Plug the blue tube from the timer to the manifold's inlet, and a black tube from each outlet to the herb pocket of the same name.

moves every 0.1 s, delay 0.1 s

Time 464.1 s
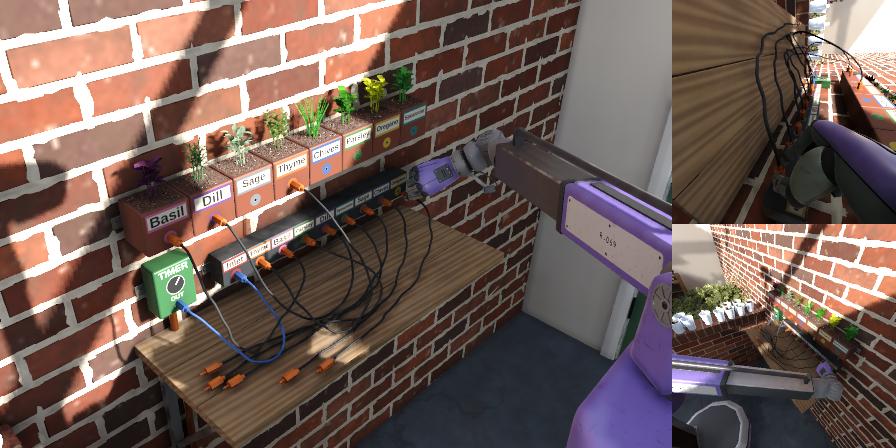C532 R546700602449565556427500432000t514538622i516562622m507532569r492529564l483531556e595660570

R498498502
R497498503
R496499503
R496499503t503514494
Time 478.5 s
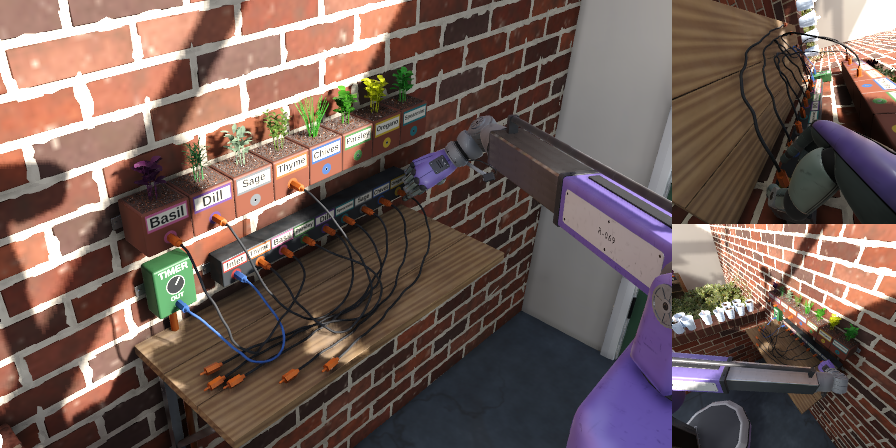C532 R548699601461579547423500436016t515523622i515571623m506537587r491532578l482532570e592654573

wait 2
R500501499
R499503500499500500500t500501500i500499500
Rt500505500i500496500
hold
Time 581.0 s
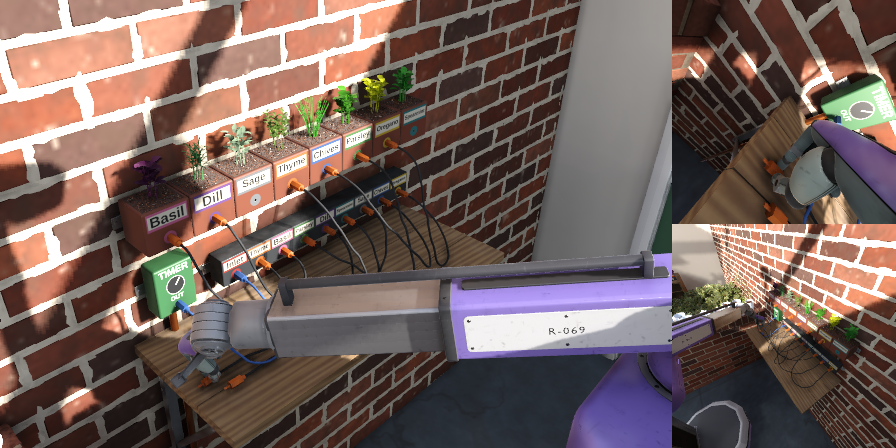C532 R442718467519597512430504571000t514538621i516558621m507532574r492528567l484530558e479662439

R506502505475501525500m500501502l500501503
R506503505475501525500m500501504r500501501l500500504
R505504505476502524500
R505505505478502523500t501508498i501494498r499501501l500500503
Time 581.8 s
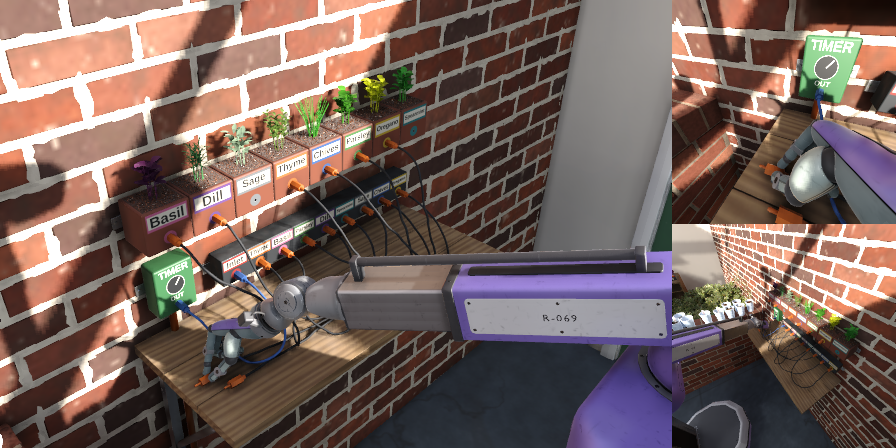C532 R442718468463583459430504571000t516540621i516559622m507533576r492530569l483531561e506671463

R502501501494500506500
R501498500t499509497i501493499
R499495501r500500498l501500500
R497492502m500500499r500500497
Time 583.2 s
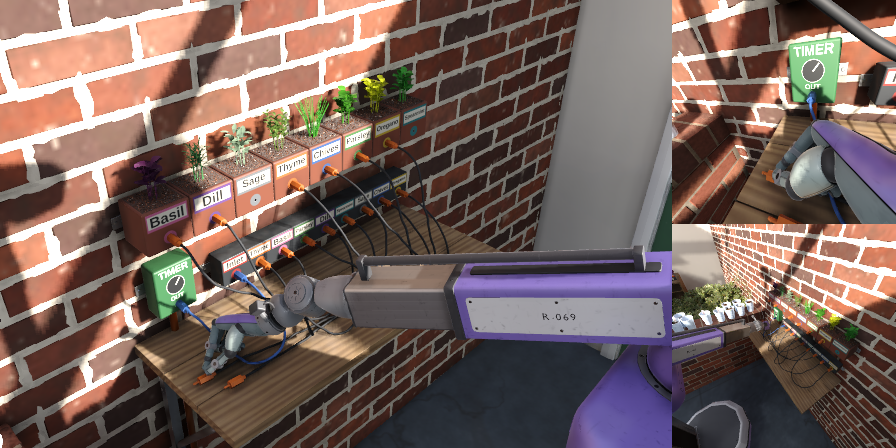C532 R441716469453572449430504571000t516544622i517554620m506534573r492529565l483531558e508673466

R504477469508503495500t499486500i498511502m500502511r499501506l500501509
R504475457512503493500t499487501m500501507r500500507
R504475449515503490500m500502507r500500506
R502478452517503487500t500496500m500501505r500501505
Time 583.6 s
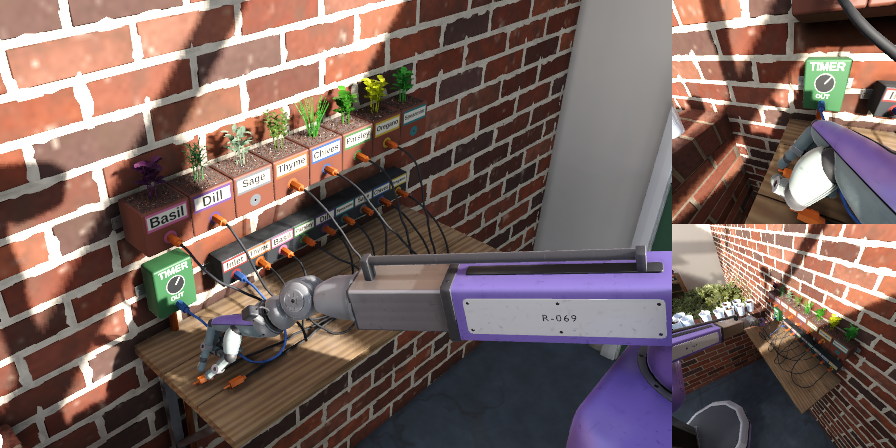C532 R442709459456579458433501574000t515534622i516563622m506535582r491530573l482531564e508664453

R499484462519503483500l500501502
R496489476521502480500l500501504
R494494487521501478500
R493497495521500477500
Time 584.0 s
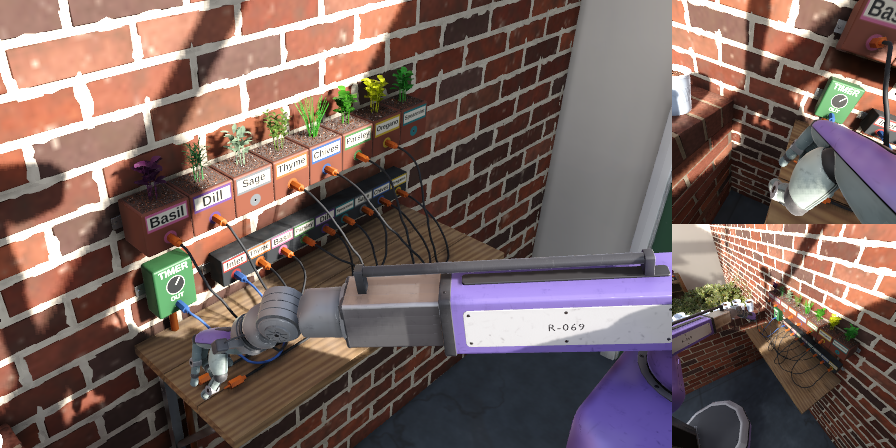C532 R443703444473594481435497576006t515530622i515566623m506536587r491531577l482532568e501653431

R492500500520499477500
R492501504520499477500
R492503506519499476500l500500501
R492504508519499476500
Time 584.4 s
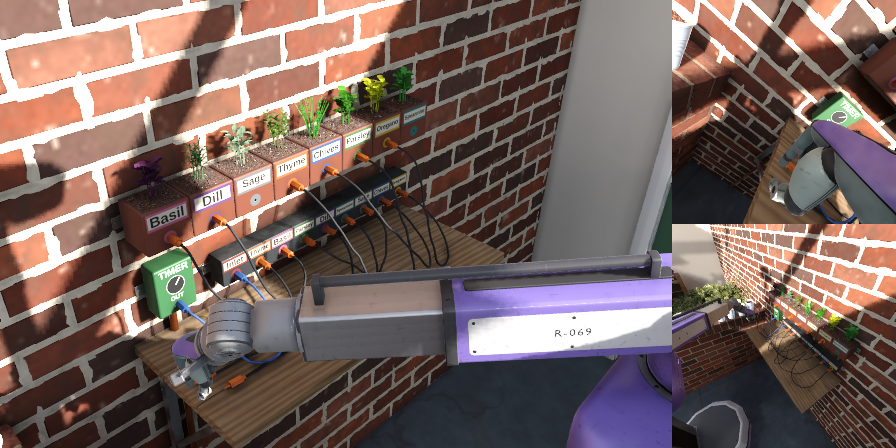C532 R441703444503600507434496575006t515530622i515566623m506536587r491531578l482532570e486650421

R492506510519499476500
R492507511519499476500
R492508512519499476500
R492510512519499476500
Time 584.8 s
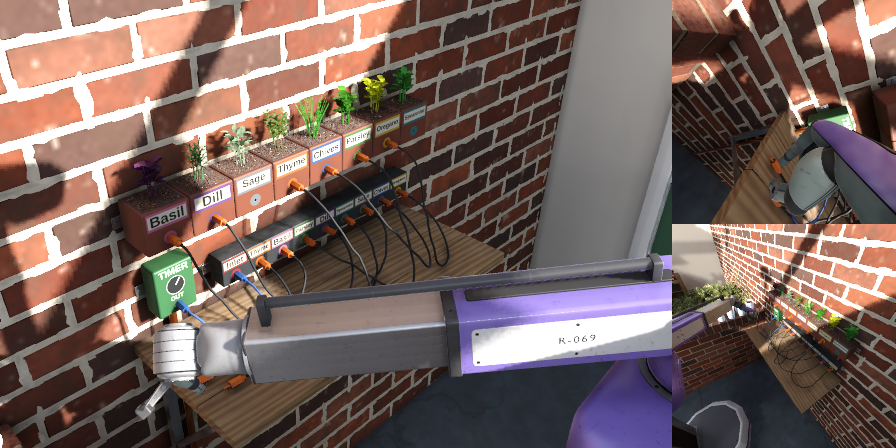C532 R438705449533589531432499573006t515530622i515566623m506536587r491531578l482532570e468655414

R493511512518499478500
R494511510515499481500
R496511508511499486500
R498509505508500491500
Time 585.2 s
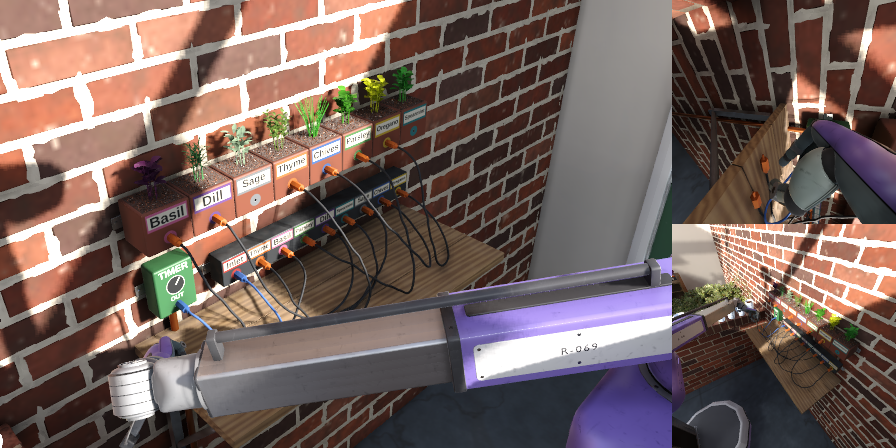C532 R436708454556566550432503573006t515530622i515566623m506536587r491531578l482532570e454666411

R500505503504500496500
hold
hold
R501499500
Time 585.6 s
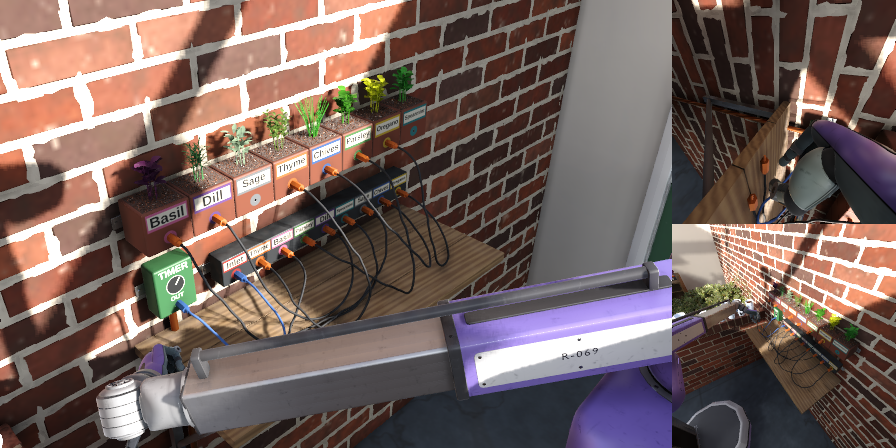C532 R435711456561557555432503573006t515530622i515566623m506536587r491531578l482532570e450672410

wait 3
R498505512500498500500
R496512523500496499500
R502517526
R511517519500498500500
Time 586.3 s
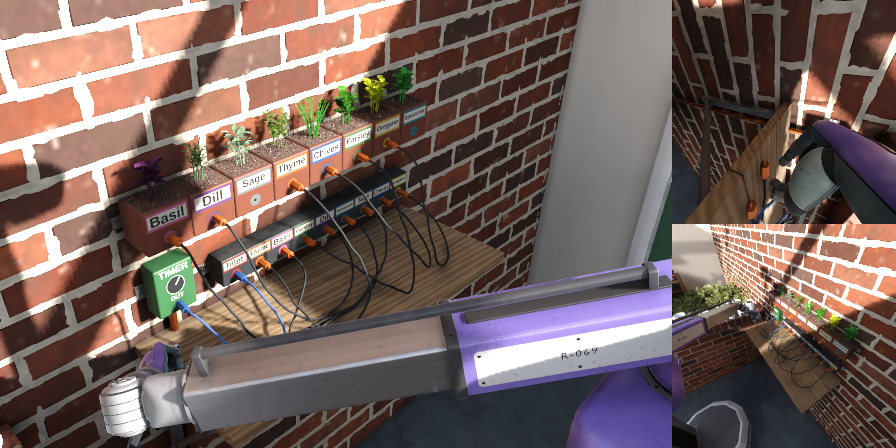C532 R434713460560557556430504571006t515530622i515566623m506536587r491531578l482532570e450674413

R516513513
R514508509
R508504505
R505503503
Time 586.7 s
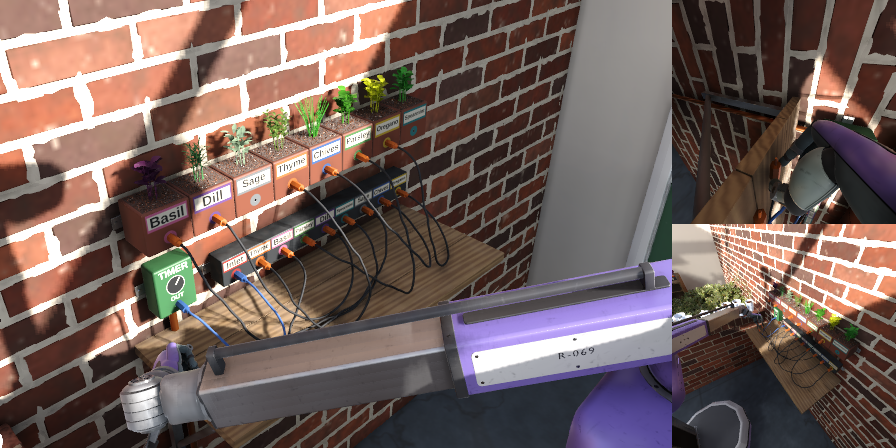C532 R439719466559557557429504570006t515530622i515566623m506536587r491531578l482532570e454679418

hold
R502501501t500501501i500498500
Rt500504500i501495499
Rt500505500
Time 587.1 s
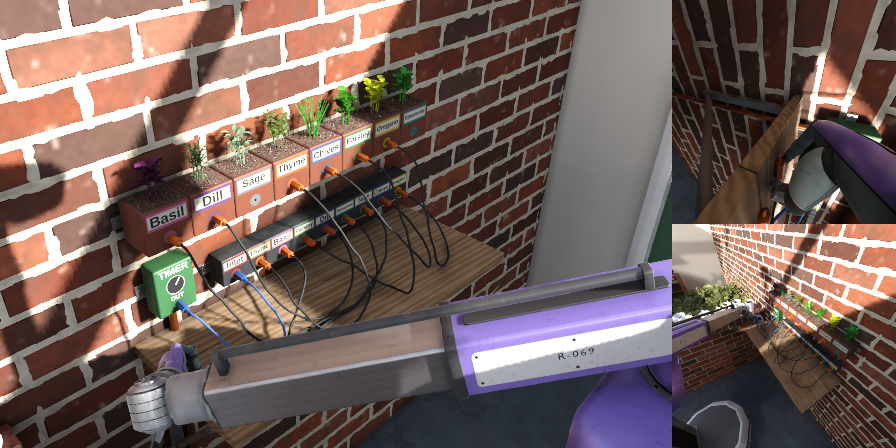C532 R440720466559557557429504570006t515530622i515565623m506536587r491531578l482532570e455680419

Rt500505500
Rt500500499i499505501
Rt501504498i500501500m500500499r500500499
Rt501508497i501495499m500499496r500499496l501499497
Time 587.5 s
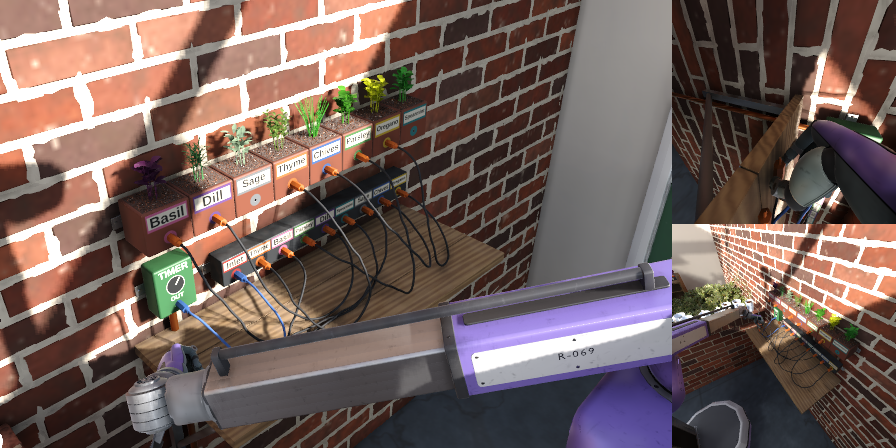C532 R440720466559557557429504570001t515533622i516563622m506536587r491531578l482532570e455680419

Rt501512496i501489498m500498496l501499496
R501498500499500501500i501490498m500498496r500499496l502499496
R502497501495501505500m500498496r500499496l502500496
R502495502489502510500t501507498i501493498m500498496r500499496l502500496
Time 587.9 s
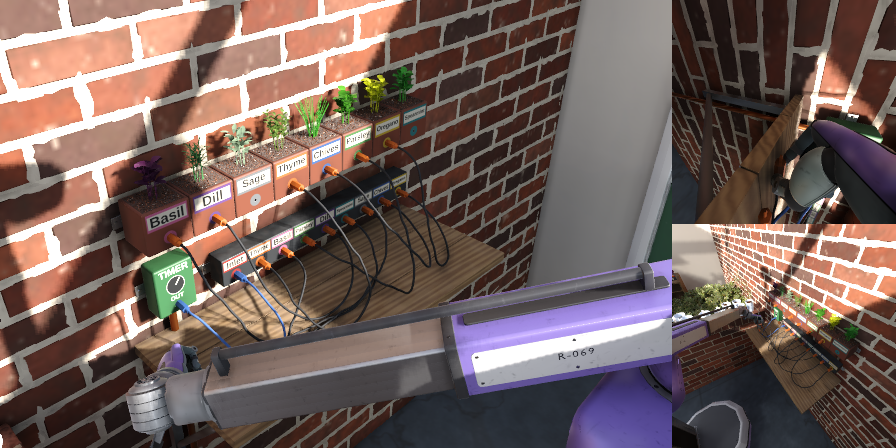C532 R439720466559557557429504570000t515537621i516563622m506534583r492530575l483531566e455680419

R503494503483503516500t500505499i500497499m500499496r500499496l501499496
R504493503479503521500m500499496r500499496l500500497
R505493503477504524500t501506498r500499496
R505494504477504525500m500500497r500500496
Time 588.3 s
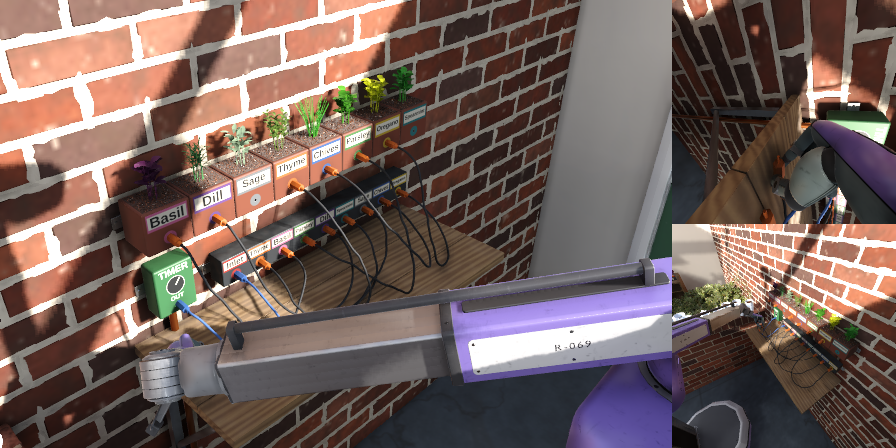C532 R440719467551573545430504571000t515536621i516562622m507533579r492529572l484531562e462671426

R505495504477504526500t501507498i501495499m500500497l500500499
R505497505477504526500t501508498i501493499m500500497r500500496l500500499
R506498505477504526500t501509497i501492498m500500496r500500496l500500498
R506499505476504526500t501510497i501490498m500500496r500500496
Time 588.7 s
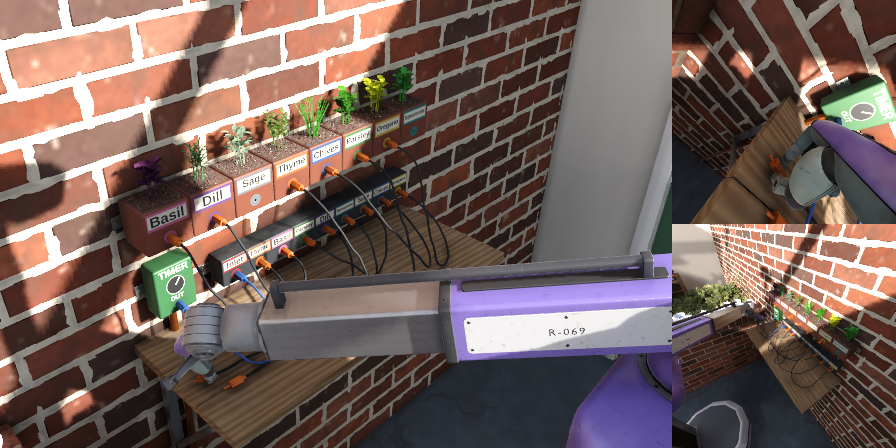C532 R440719467520597513433504574000t515538621i516562622m507533575r492529568l483531559e476663438

R506500504477504526500t501511496i501489498r500500496l501500499
R506501504477504526500m500500498
R506502503478504527500t501513495i502487496
R506503504479504526500i502487497m500500499
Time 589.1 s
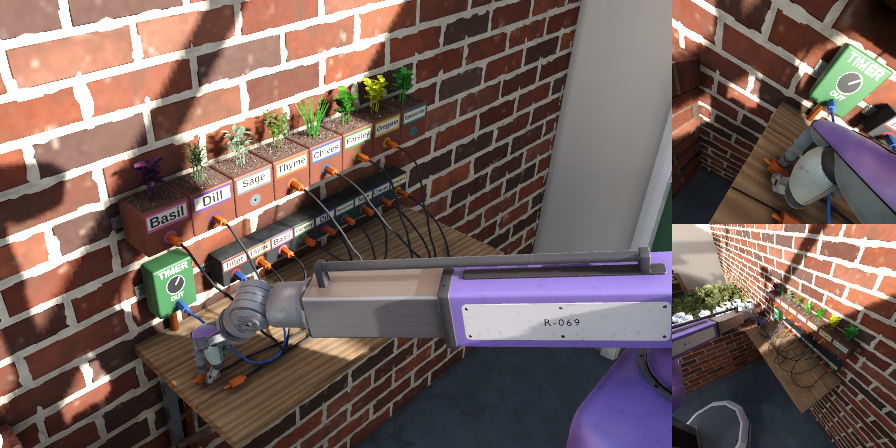C532 R441719467486597483436504577000t515538621i516562622m507533571r492529565l483531557e492663450

R505504503480503524500
R505503503483503521500
R504503503487503516500
R503502502491502512500
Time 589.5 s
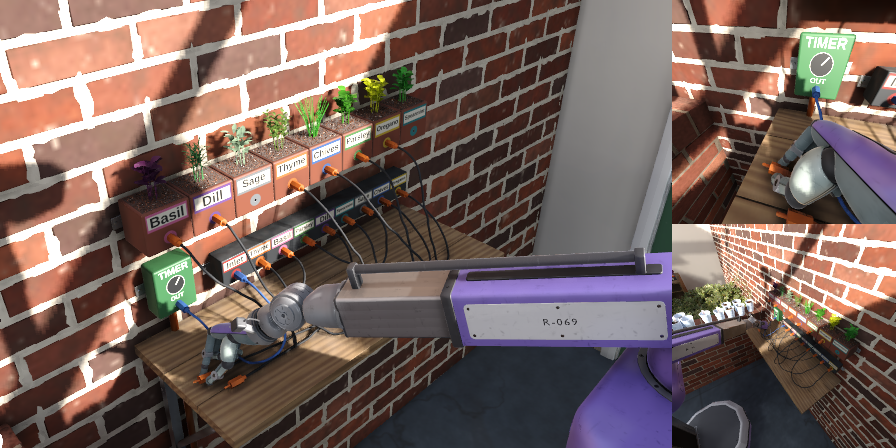C532 R441719467456581461438504578000t515538621i516561622m507533570r492529565l483531557e505672458

R502499501
R501496500
R501492499
R501490499t502513496i502489497
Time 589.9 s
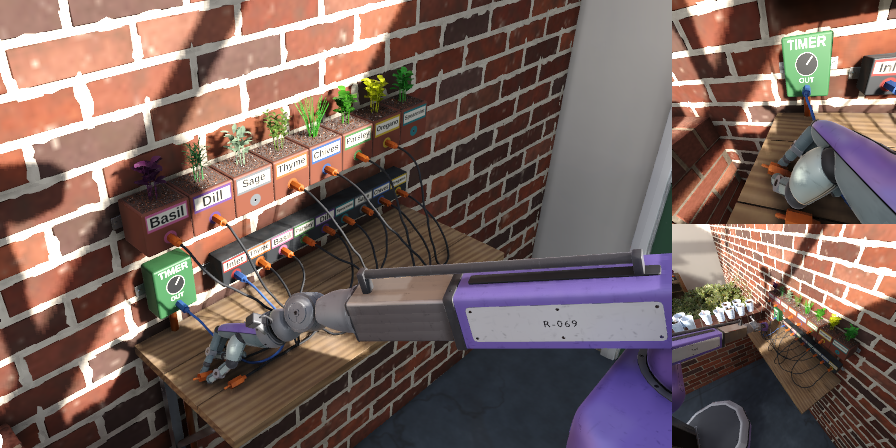C532 R441718468447572456439504579000t515538622i516561622m507533570r492529565l483531557e509675460

R501492500t501508498i501493499
Rt501507498i501495499m500500502r499501499l500500502
Rt501508498i500494499m500500503r499501500l500500503
Rm500500504r499501501
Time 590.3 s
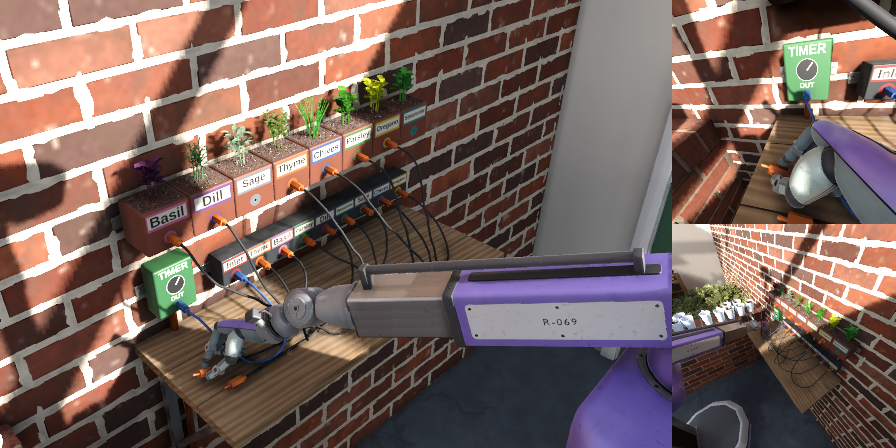C532 R441716468447572456439504579000t515537622i516561622m507533570r492529565l483531557e509673460

Rl501500503
hold
hold
R503489500t501511496i501492498
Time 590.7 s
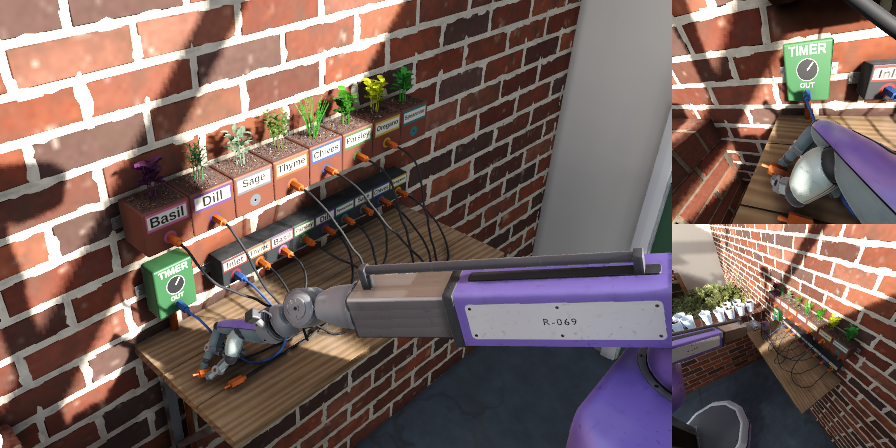C532 R441716468447572456439504579000t515537623i516561622m507533574r492530567l483531559e509673460

R505478500501500499500t501512496i501491498m500500499r500500497l501500500
R511462499503501497500m500500498l501500499
R518452497504501494500m500500497r500500496
R529448493505503490500
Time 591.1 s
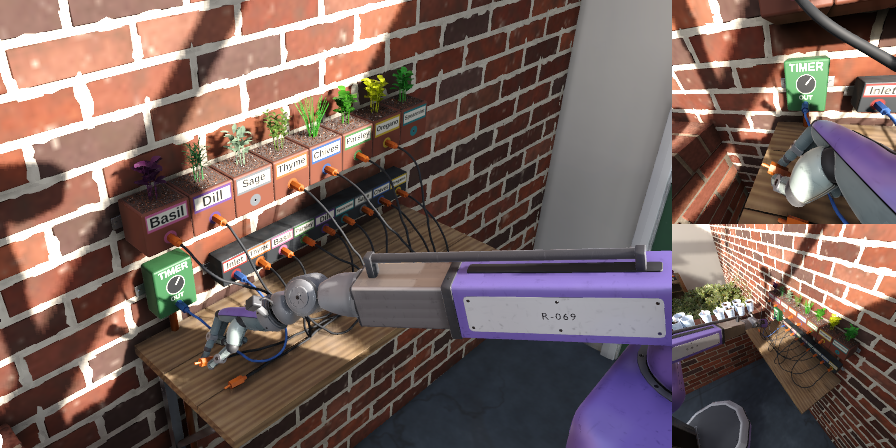C532 R443707467449575458440504580000t514537623i516561622m507533573r492530566l483531558e510667459

R538455490504505486500t502513495i502489497m500500498
R546475488501510481500t502515494i502487496
R552494490497514479500t503517493i503485496m500500499r500500498l501500500
R558507501494517478500t503518492i503482495
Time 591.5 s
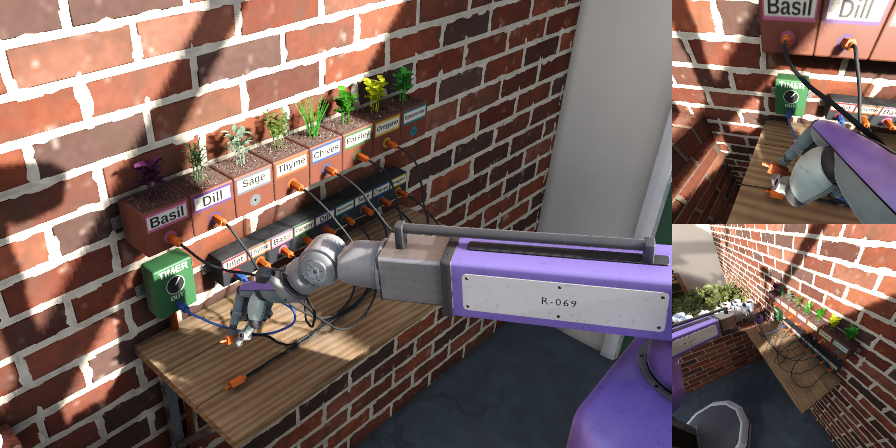C532 R459693464461585464449512585000t514538622i516561622m507533571r492529565l483531557e518647452

R563509515492517479500t503520491i503480494m500500499
R564504527492516481500t503520491i503479493
R563498534493513484500t503521491i502481494
R562493539494512486500t503522490i502480493
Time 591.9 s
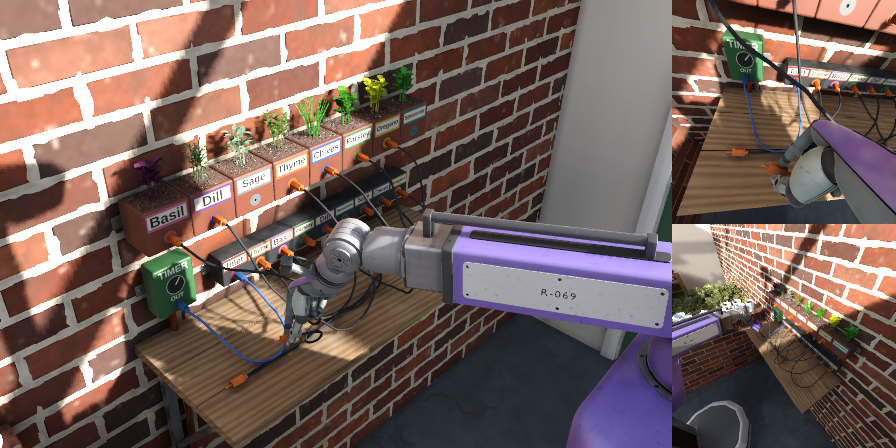C532 R482695470475590463474530592000t514538622i518561622m507533570r492529564l483531557e527642452

R560491541495511488500
R559489542496511489500
R558488543497510490500
R557487543497510491500
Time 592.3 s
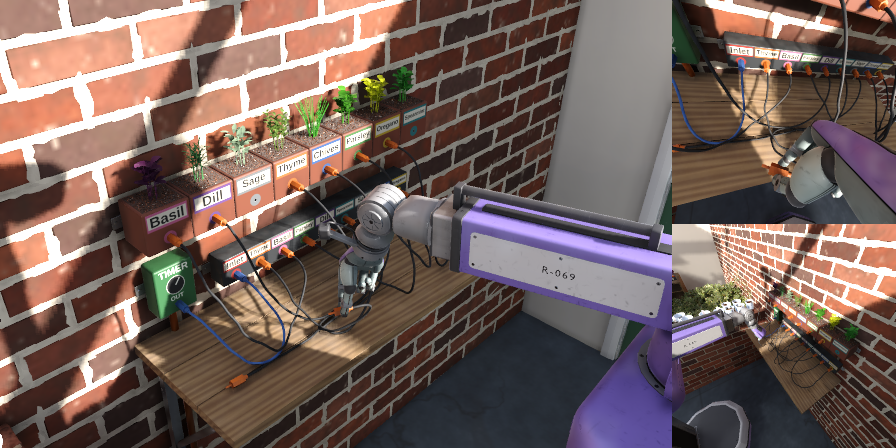C532 R505692485482590460493539592000t513538622i516561622m507533570r492529564l483531557e539636464

R557485544498510492500
R556485545499510493500
R556484546500510494500
R554483546501511495500
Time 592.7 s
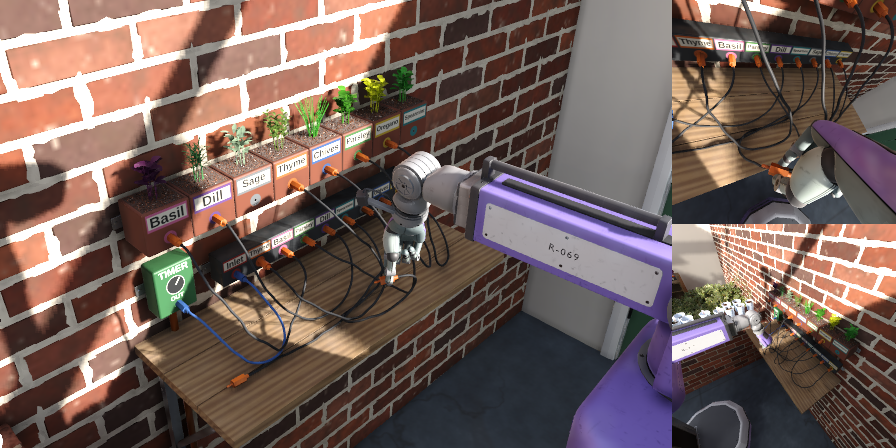C532 R524687499485591460507541591000t513538622i516561622m507533570r492529564l483531557e552630477

R552482547501512495500
R550482550502512496500
R547481553504513497500
R542479555506515498500
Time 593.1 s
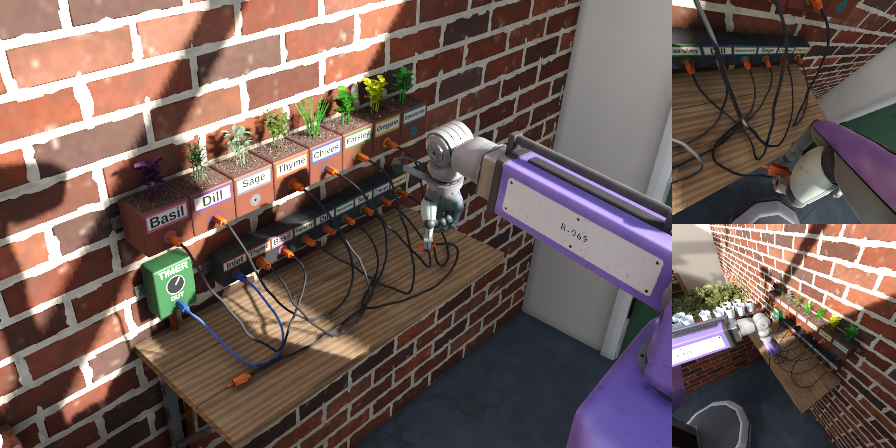C532 R546679520484592464525539589000t513538622i516561622m507533570r492529564l483531557e564625490

R537478558508516498500
R529478561509517499500
R522478563511518500500
R515477565512519501500
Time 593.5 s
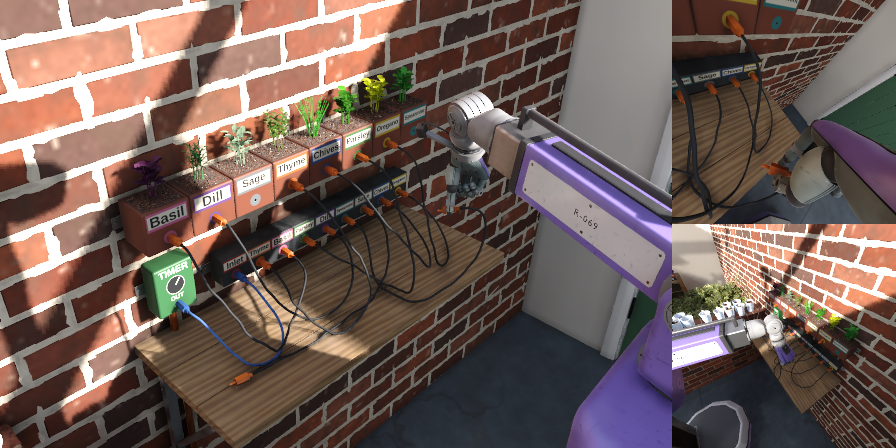C532 R559671542479595478545530584000t513538622i516561622m507533570r492529564l483531557e572619504

R509477566513519501500
R502478567513519501500
R496480567513518501500
R488482565512516501500
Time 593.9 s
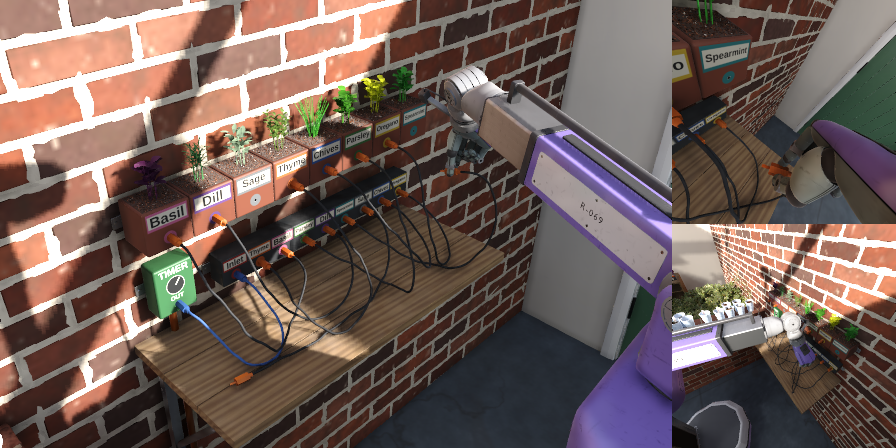C532 R562662568475597499565518574000t513538622i516561622m507533570r492529564l483531557e571614521

R483485560511514501500
R480489548508510501500
R481494536505506501500
R484497524503503500500
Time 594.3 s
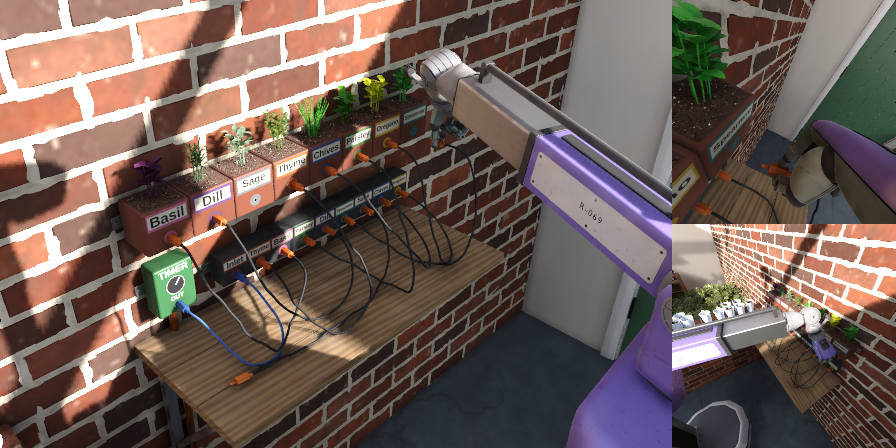C532 R556657590475596514576510564000t513538622i516561622m507533570r492529564l483531557e562611538

R487498517
R492499509t503516494i502486496
Rt503511497i501491498
hold
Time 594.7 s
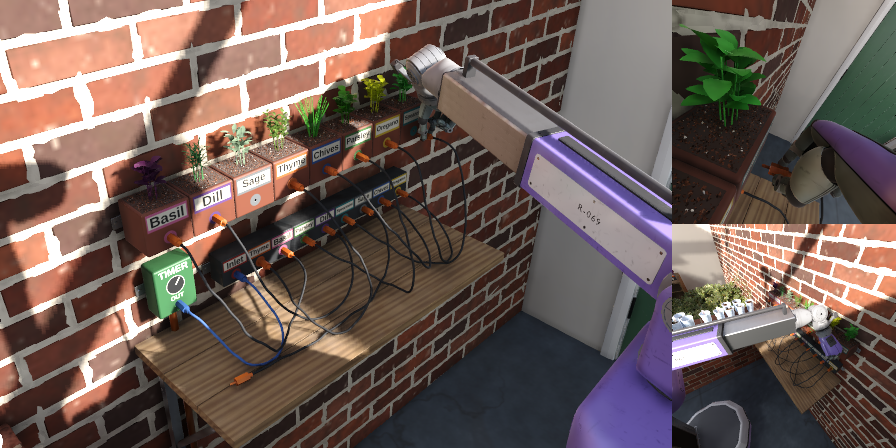C532 R552657596476596516578509563000t513538622i516561622m507533570r492529564l483531557e556611545

hold
Rt502511496
hold
hold
R500497499504500503500
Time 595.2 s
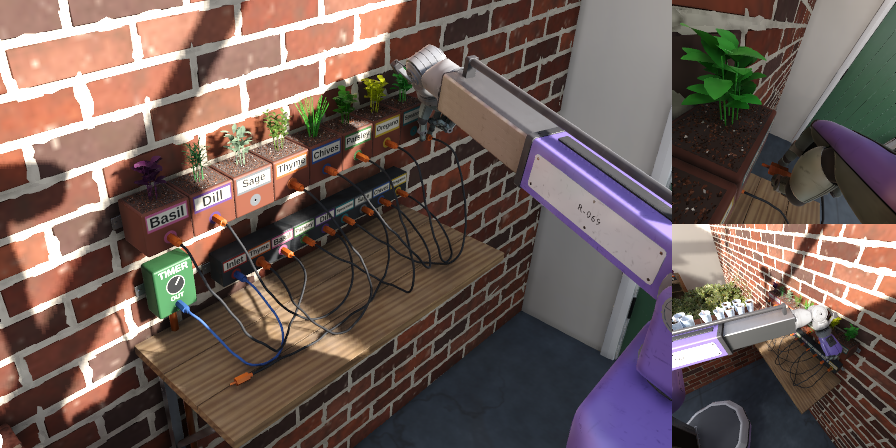C532 R552657596476596517577509563000t514537623i516561622m507533570r492529564l483531557e556611545

R499495499507501506500
R498495500506501505500
R497497503
R496499504
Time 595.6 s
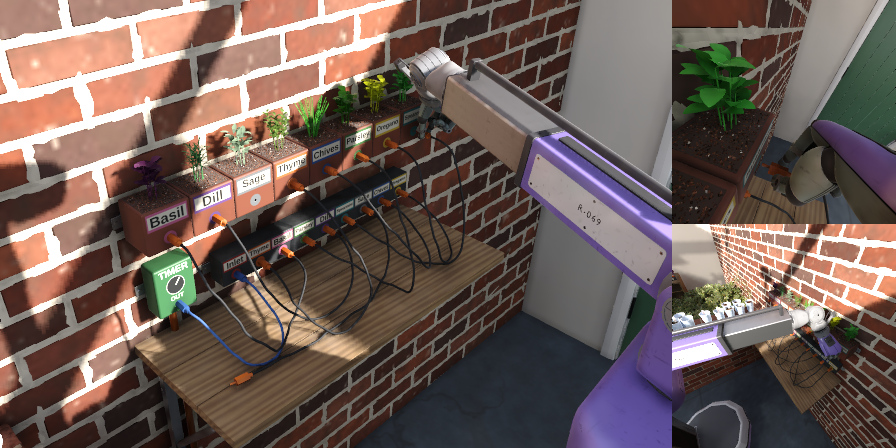C532 R551656596471593523577509563000t514537623i516561622m507533570r492529564l483531557e557611542

R496499504
R496499503
R496499503
Rt503513495i502489497
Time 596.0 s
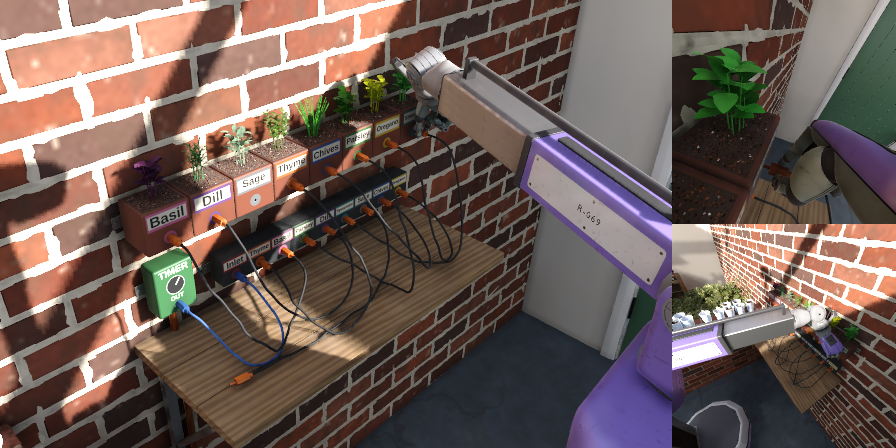C532 R549656598471593523578509562000t513538623i516561622m507533570r492529564l483531557e556611544

Rt503515494i502487496
Rt504516494i502484496
Rt505517493i503482495
Rt505518492i503479494
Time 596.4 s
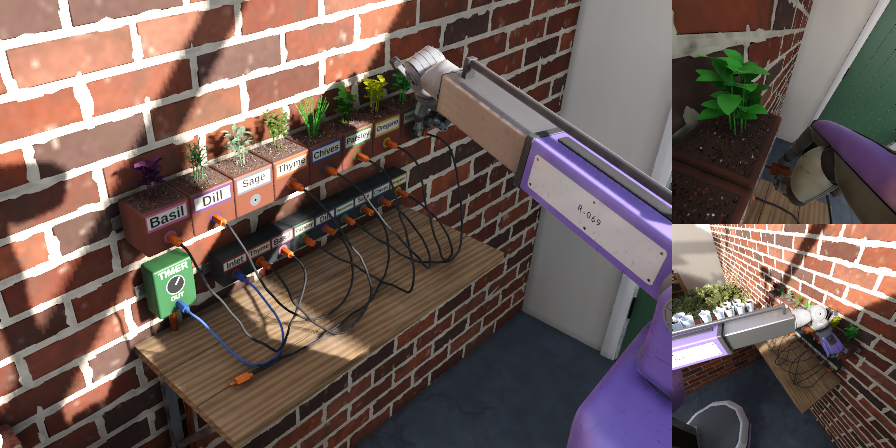C532 R549656598471593523578509562000t512539622i516563622m507533570r492529564l483531557e555611544

Rt506520491i504478493
hold
hold
R497501501500501500500t507527486i504471488
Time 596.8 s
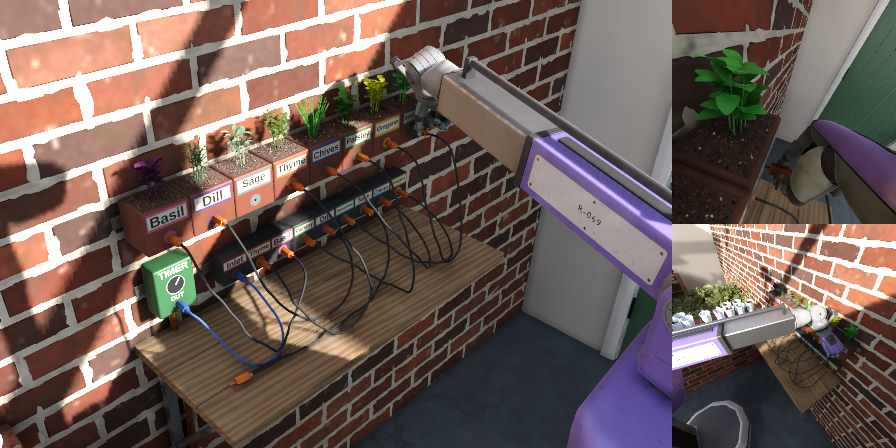C532 R549656598471593523578509562000t512539622i518562622m507533570r492529564l483531557e555611544

R495503503500502500500t507528485i504469487
R493503504500504500500t507529485i504468487
R493502504500504500500i505469487
R493501504500504500500
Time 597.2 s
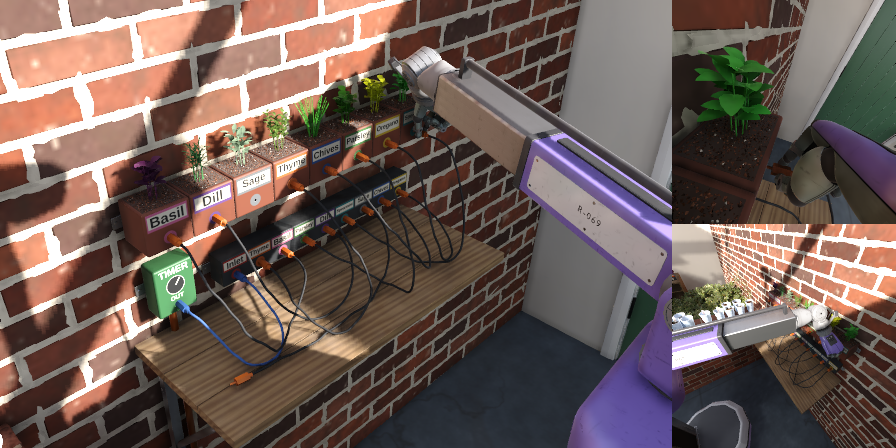C532 R548656599472593524580509559000t511540621i516562622m507533570r492529564l483531557e554612546

R494501504500503500500
R494501503500502500500t510527485
hold
Rt513526486i505468487
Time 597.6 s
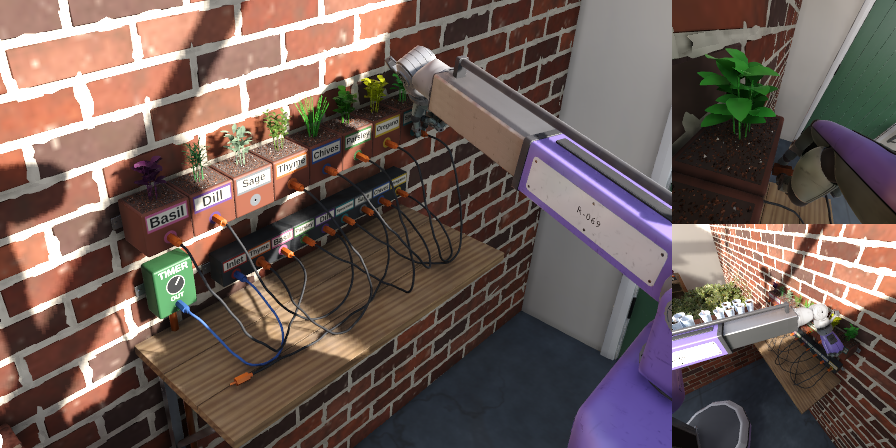C532 R548656599474593525583509556000t509542621i517563622m507533570r492529564l483531557e551612547

R495501503
hold
hold
hold
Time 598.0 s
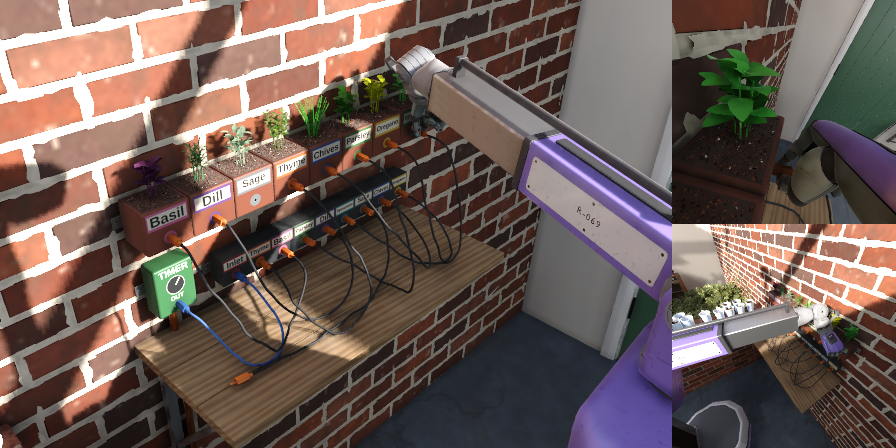C532 R548656600474593525583509555000t509542621i516563622m507533570r492529564l483531557e551612547

R499501500t514524488i506470489
R501501499t514523489i505472490
R501500499
R500500500t509518492i503480494
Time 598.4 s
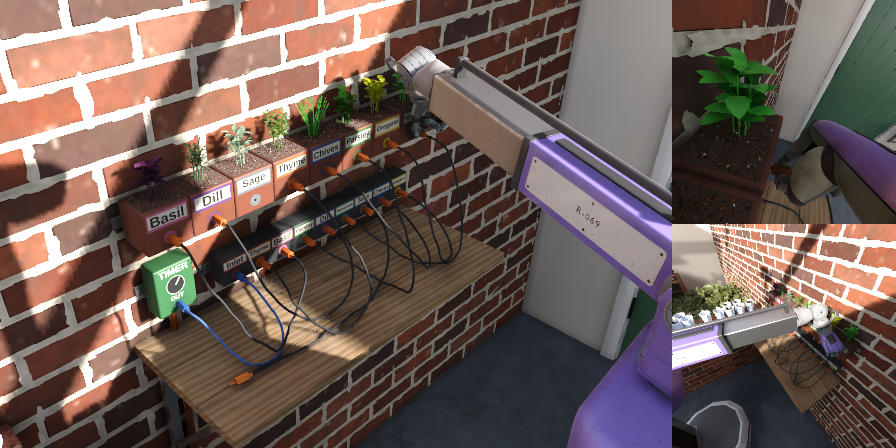C532 R548656599474593525582509556000t511540621i516562622m507533570r492529564l483531557e551612546

Rt502507498i501493499r500500499l500501500
Rt499500499i500501500r500500499l499500500
Rr499500500l500500501
Rt500500499i500501500r500500501l501500500
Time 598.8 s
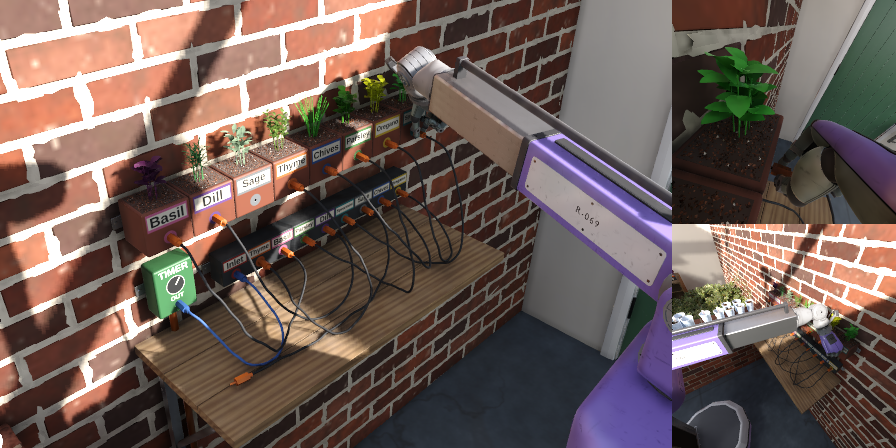C532 R548656599473593525582509556000t510538622i516563622m507533570r492529564l482531557e552612546

Ri500501500r500500501l501500500
Rt500498500i499503500
Rt502491500i499507500m500500504r500500503l500500502
Rt504487500i499507500m500501506l500500508
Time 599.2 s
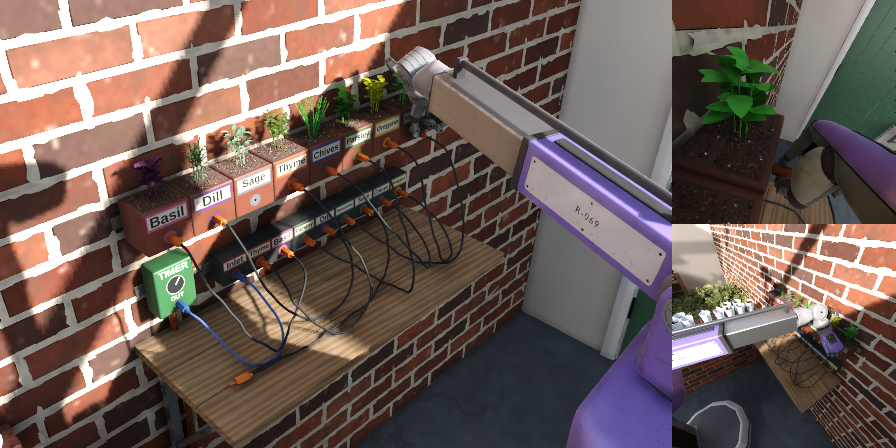C532 R548657599473593525582509556000t510537621i515566623m507533570r492529565l483531557e552612546

Rt504491500i500504500m500502511r499501510l500500506
Ri500500501m500501506l500501509
Ri500498500m500500507l500501505
Rt501501501i500497500m499501506r500501504l500502507
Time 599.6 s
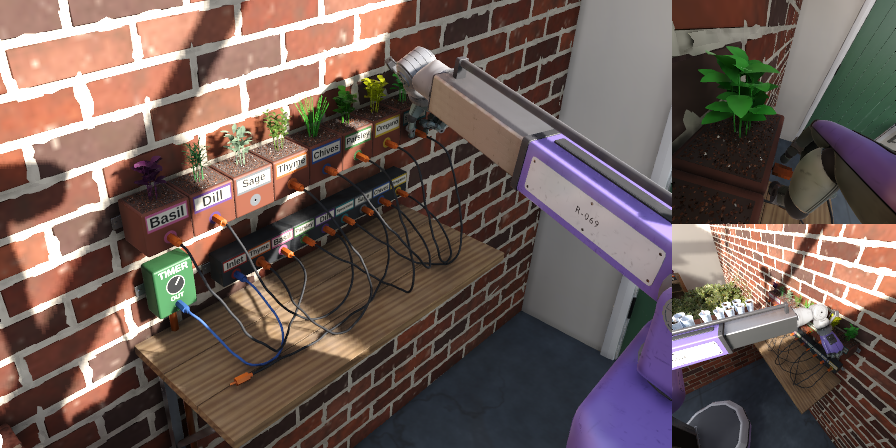C532 R548657599473593525582509556011t514527621i515571623m507534580r492530575l483531565e552612546

Rm499502506l500501503
R502499499m500501503r500501502
R504499497502496502500i500499500m500501502l500500502
R507499494504492504500m500501501
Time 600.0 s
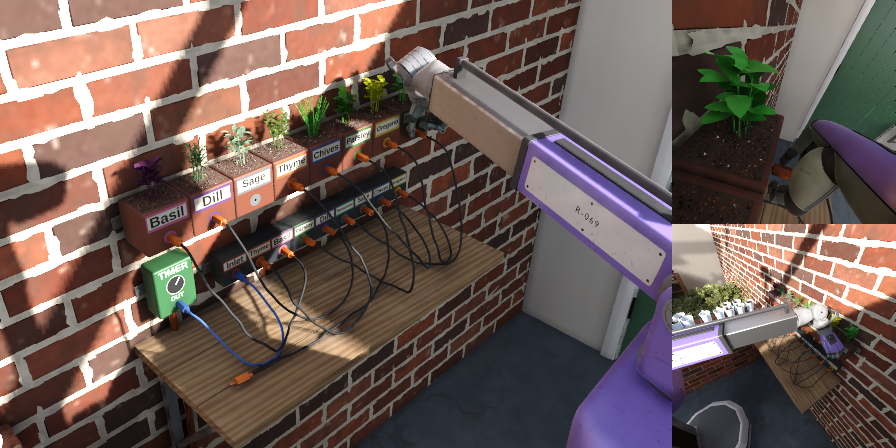C532 R548657599473593525582509556009t515528622i515568623m506535586r492531578l482532569e552612546

R509499492506490506500m500501501
R509499491506490506500
R508499492506490506500l500501501
R508499492506490505500
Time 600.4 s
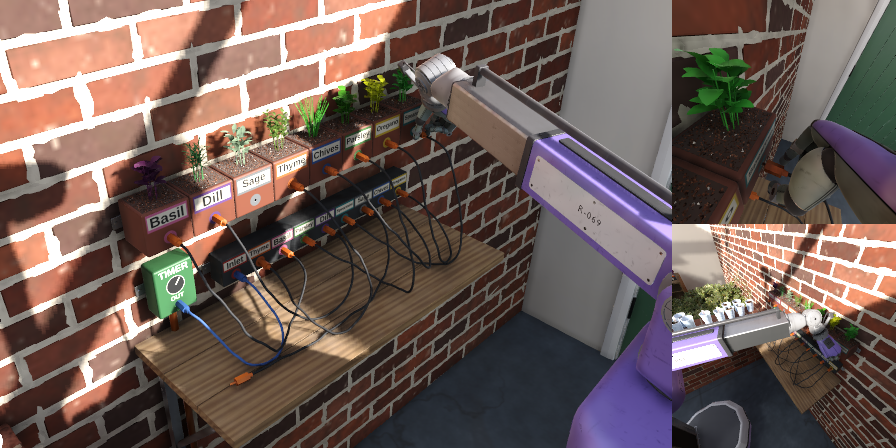C532 R550657597464589527574510567009t515528622i515568623m506536586r492531578l482532570e560613540

R509499493506490505500
R508500493505490505500
R506499495504493504500
hold
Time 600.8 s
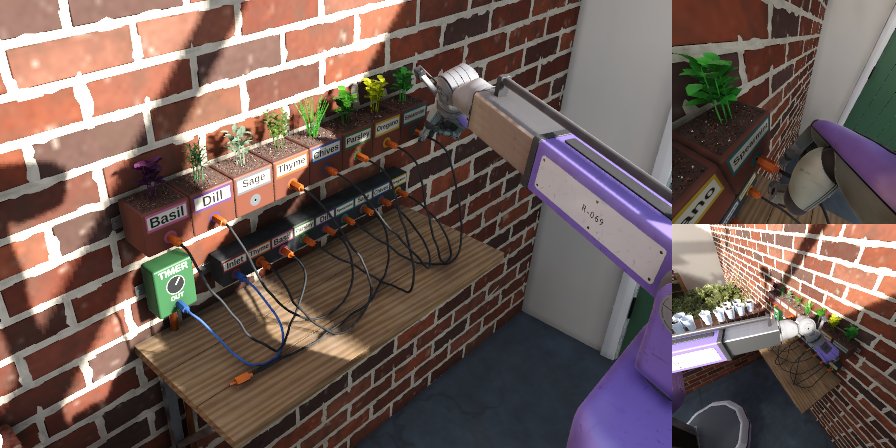C532 R553657594454584528564509577009t515528622i515568623m506536587r492531579l482532570e569616534

hold
hold
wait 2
R499501500499500499500
R498502500t500503500i500497500
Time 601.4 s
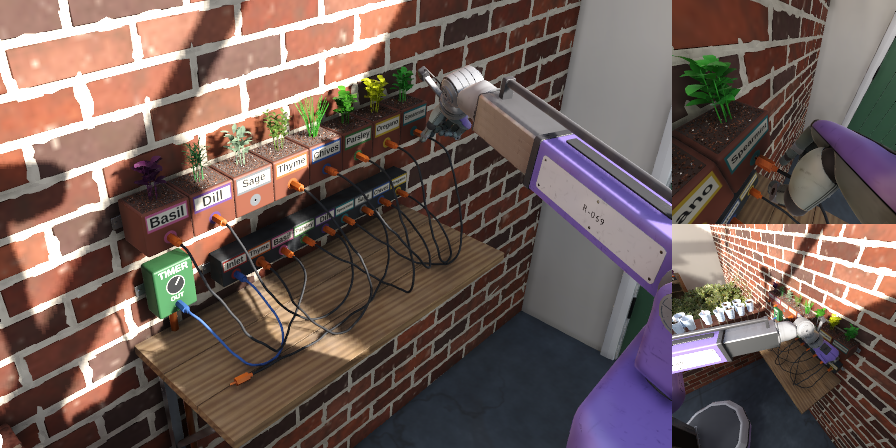C532 R553656594453584528562509578009t515528622i515568623m506536587r492531579l482532570e571617533

Rt500506499i501494499
hold
Rt500505500
Ri500501500
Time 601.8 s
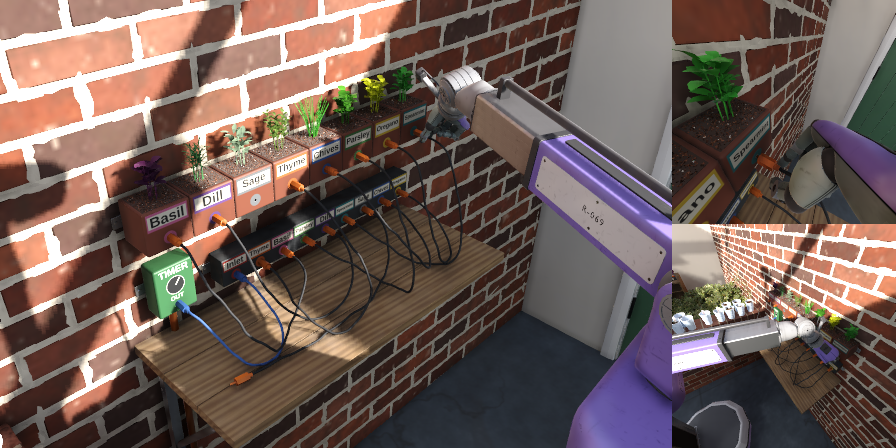C532 R552657594454584528562509578001t515533622i516562622m506536587r492531579l482532570e570617534

Rt500503500i499502500
Rt500504500i499502501
Rt500504500i499502501
Rt500504500
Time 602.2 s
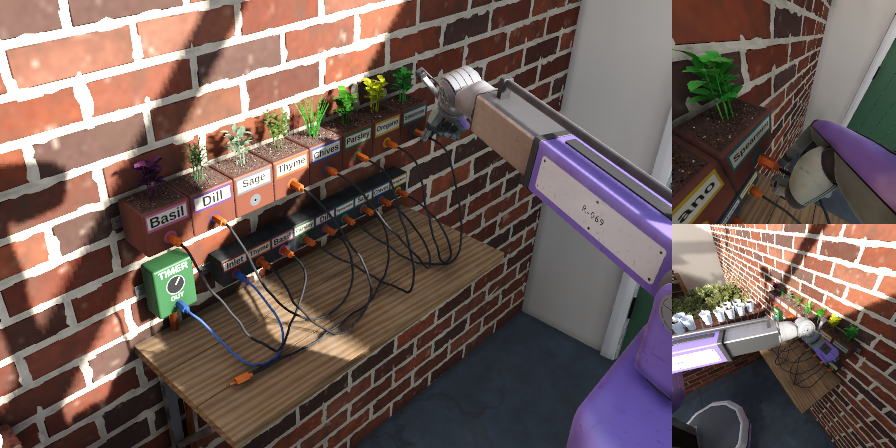C532 R552657594454584528562509578000t515536622i516564622m506536587r492531579l482532570e570617534

Rt500504500i500498500
Rt500504500i501496499
Rt500504500i501495499
Rt500505500i501498500
Ri500503500
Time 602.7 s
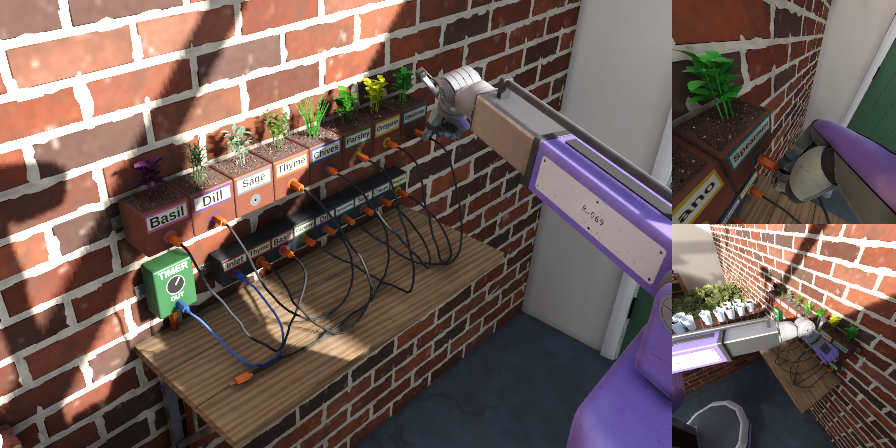C532 R552657594454584528562509578000t515539622i516562622m506537587r492531579l482532570e570617534

Rt500504498i499505501m500499499r500500499
Rt500509497i500498500m500498496r500499496l501499497
Rl501499496
Rt499501500i500499500m500499500r499500500l500500501
